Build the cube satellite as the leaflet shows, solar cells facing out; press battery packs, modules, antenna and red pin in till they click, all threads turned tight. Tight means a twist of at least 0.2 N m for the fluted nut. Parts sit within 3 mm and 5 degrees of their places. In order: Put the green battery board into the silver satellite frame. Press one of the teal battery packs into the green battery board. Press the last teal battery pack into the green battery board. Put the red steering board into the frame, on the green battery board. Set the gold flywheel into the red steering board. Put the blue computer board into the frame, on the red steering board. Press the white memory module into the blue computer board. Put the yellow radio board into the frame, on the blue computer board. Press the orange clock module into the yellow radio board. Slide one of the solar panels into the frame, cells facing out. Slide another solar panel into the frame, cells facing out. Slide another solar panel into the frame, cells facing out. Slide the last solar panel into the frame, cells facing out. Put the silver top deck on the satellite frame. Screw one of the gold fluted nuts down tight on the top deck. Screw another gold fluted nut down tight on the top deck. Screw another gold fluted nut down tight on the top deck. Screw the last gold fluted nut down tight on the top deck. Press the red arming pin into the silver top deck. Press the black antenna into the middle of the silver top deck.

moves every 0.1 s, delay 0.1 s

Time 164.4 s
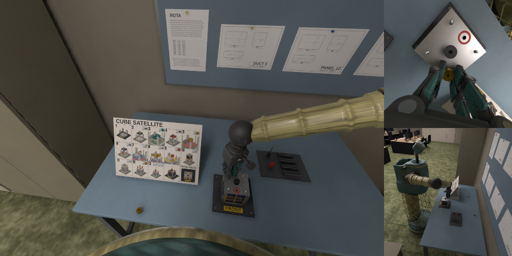C543 R542655345500600500405500470020e641540307

R500500500499550500500
R500500500499551500500
R500500500500551500500
R500500500500551499500e497497501
R500500500500551499500
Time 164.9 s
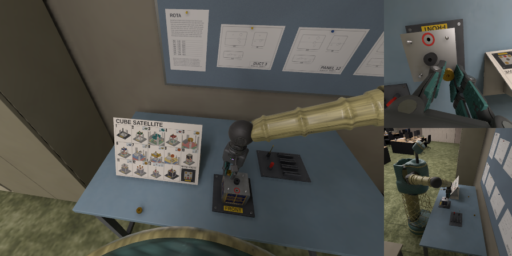C543 R543655345499600500420499560020e640537307

R500500500500551500500
R500500500500551500500
R500500500500551500500
R500500500500551500500
R500500500500551500500e497497501
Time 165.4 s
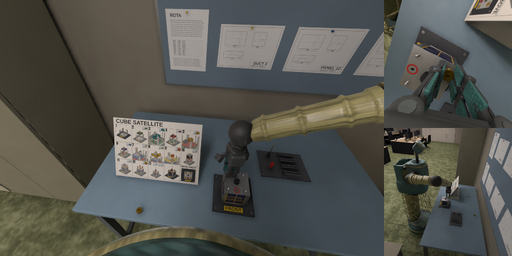C543 R543655345500600500505500600020e638535308

R500500500500551500500
R500500500500551500500
R500500500500551500500
R500500500500552500500
R500500500500551500500
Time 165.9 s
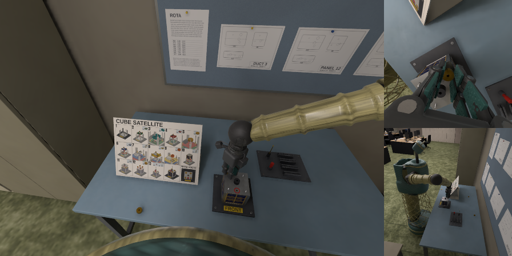C543 R543655345500600500580500560020e636532308

R500500500500551500500e497496500
R500500500500551500500
R500500500500551500500
R500500500500549500500
R500500500500543500500
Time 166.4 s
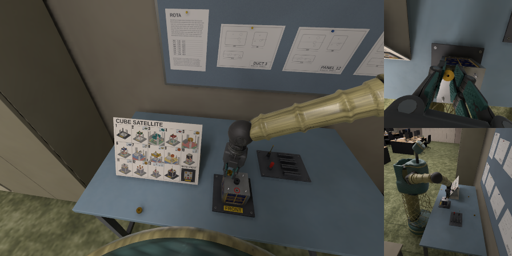C543 R543655345500600500590500457020e633528308

R500500500500533500500
R500500500500520500500
hold
hold
hold
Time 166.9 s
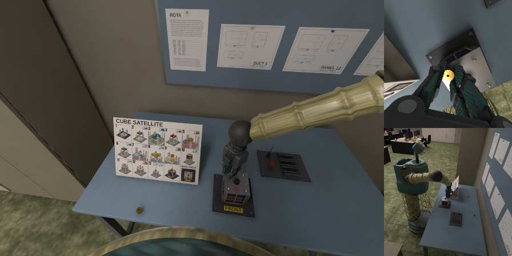C543 R543655345500600500558500418020e631525308

R500497500500486500510
R499495500500471500507e506505498
R499494500500459500500e508506498
R500497499500452500500e507507498
R500499500500449500500
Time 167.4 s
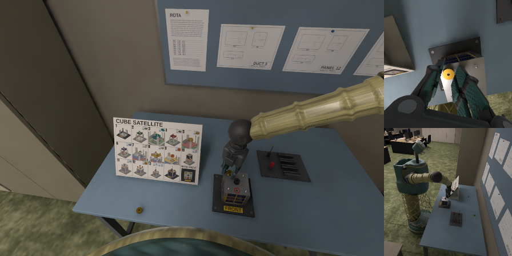C543 R542654345500600500579500439027e633527308

R500500500500449500500
R500500500500450500500
R499500500500449500500
R499500501500449500500
R500500500500449500500e507509499
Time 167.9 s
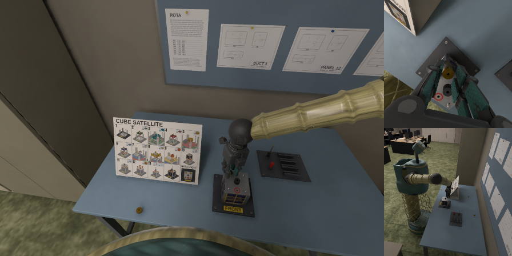C543 R542653345500600500592500539027e636530307

R500500500500449500500
R500500500500448500500
R499500500500449500500
R499500500500449500500
R500500500500449500500
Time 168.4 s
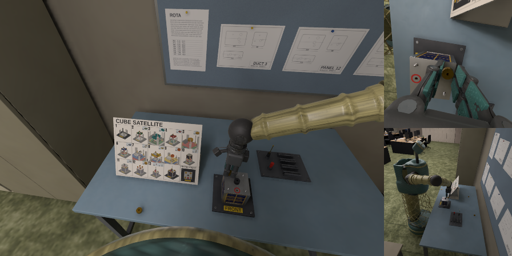C543 R542653345500600500528500596027e638534307

R501500500500450500500e505508499
R500500499500449500500
R499500500500449500500
R499499500500449500500
R500500500500449500500
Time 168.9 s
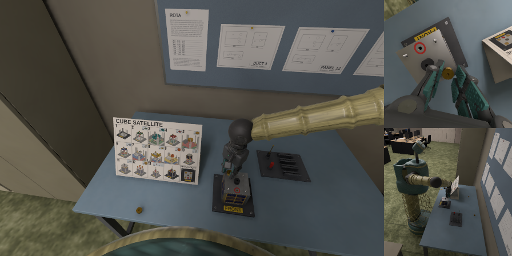C543 R542653345500600500435500576027e640537307

R500500500500450500500e504507500
R500501500500450500500
R500502500500451500500
R499503500500456500500
R499503500500468500485
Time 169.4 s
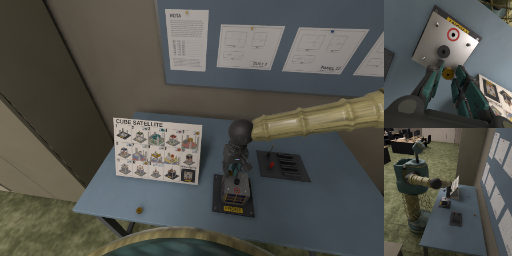C543 R543654345500600500402500480027e641540307

R499502500500494500500
R500500500500522500500e500501500
R500500500500539500500
R500500500500548500500
R499500500500551500500
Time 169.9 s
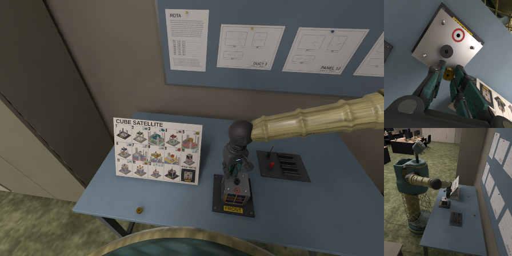C543 R543655345500600500401500486021e642541307

R499500500500551500500e498497500
R499500500500550500500
R499500500500551500500
R499500500500552500500e500497500
R499500500500551500500
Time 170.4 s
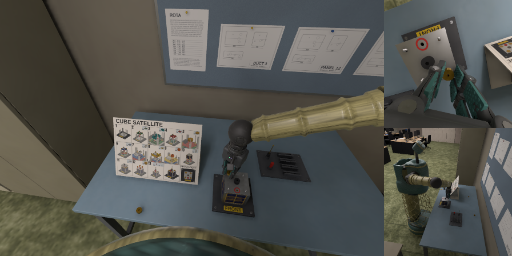C543 R542654345500600500433500574021e640538308

R499499500500551500500
R499499500500551500500
R499499500500550500500
R499499500500551500500e499498500
R499499500500551500500
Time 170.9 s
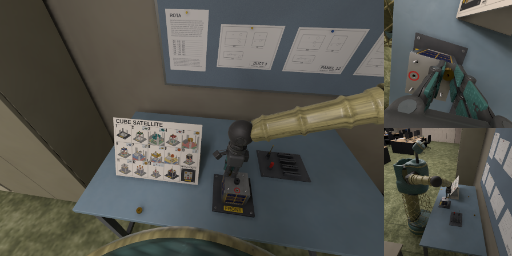C543 R543655345500600500515500599021e638535308

R499499500500551500500
R499499500500551500500
R499499500500551500500
R499499500500551500500
R499499500500551500500e498496500
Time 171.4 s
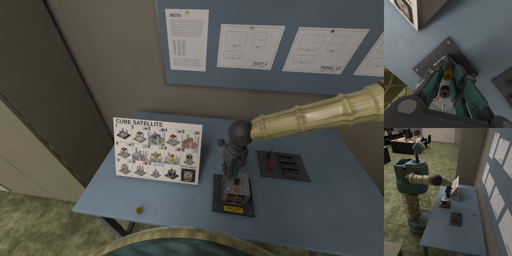C543 R543655345500600500590500543020e637533308

R499499500500551500500
R499499500500551500500
R499499500500549500500
R500499500500543500500
R500499500500533500500
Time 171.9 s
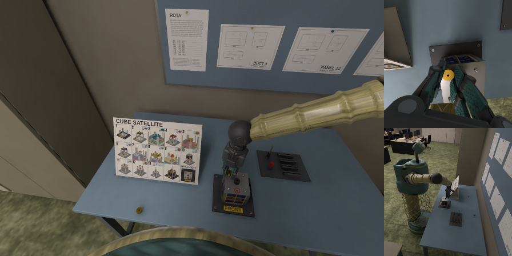C543 R542655345500600500586500449020e634529308

R500499500500520500500
hold
hold
R500497500500486500510e504504499
R500495500500471500506
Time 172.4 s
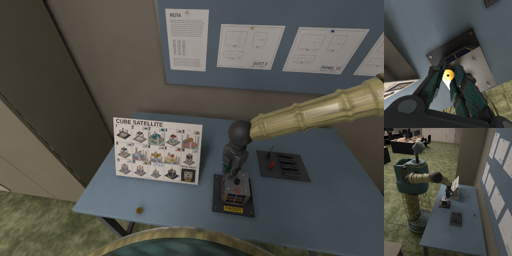C543 R542655345500600500558500418020e633528308

R500495500500460500500
R500498500500452500500
R499499500500449500500
R499500500500449500500
R500500500500449500500e506509499
